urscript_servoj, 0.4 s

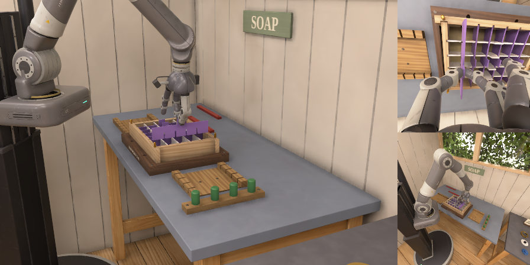R joints 4 25 22 116 -17 51 -121, 501 149 161, -7 10 -99, -59 80 12, 0, tips 0 -12 176, 30 95 177, 0 10 178, -30 95 176. Torso joints 799. Base. Camera 886 -1234 575, -21 93 -31, 98 22 -2
servoj([0.0767, 0.4314, 0.3919, 2.0169, -0.3042, 0.8953, -2.1057])
rq_move(255)
set_thumb([0.000, -0.012, 0.176])
set_index([0.030, 0.095, 0.177])
set_middle([0.000, 0.010, 0.178])
set_ring([-0.030, 0.095, 0.176])
set_torso([0.799])
set_base([0.000, 0.000, 0.0000])

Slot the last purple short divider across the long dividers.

servoj([0.0880, 0.4278, 0.3984, 2.0498, -0.2777, 0.8207, -2.0956])
set_thumb([0.000, 0.000, 0.170])
set_middle([0.000, -0.010, 0.168])
set_base([0.000, 0.000, -0.0001])
